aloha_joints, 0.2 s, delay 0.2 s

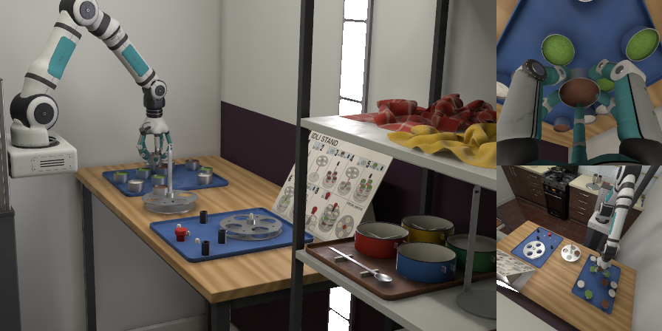R joints -18 23 115 8 39 -69, 515 171 113, 2 10 -99, 15 98 10, 52, tips 0 -33 147, 32 -10 146, 20 27 146, -20 28 146, -32 -11 146. Torso joints 724. Base. Camera -348 -2232 707, 45 86 -24, 89 -46 2
[-0.311, 0.403, 2.012, 0.142, 0.681, -1.213, 0.33, 0.000, -0.033, 0.147, 0.032, -0.010, 0.146, 0.020, 0.027, 0.146, -0.020, 0.028, 0.146, -0.032, -0.011, 0.146, 0.724, 0.000, 0.000, 0.000]

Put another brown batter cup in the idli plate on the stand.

[-0.100, 0.385, 2.013, 0.144, 0.726, -1.505, 0.23, 0.000, -0.019, 0.141, 0.015, -0.005, 0.139, 0.008, 0.012, 0.139, -0.008, 0.011, 0.138, -0.016, -0.005, 0.139, 0.724, 0.000, 0.000, 0.000]
